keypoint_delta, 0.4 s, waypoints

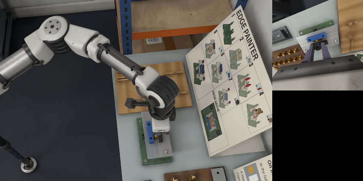R 60 900 378, -1 100 -1, -4 1 100, 25. Base. Camera 1017, -1 87 49, 100 1 0

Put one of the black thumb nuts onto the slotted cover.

R535503440501500509502500488 B500500500
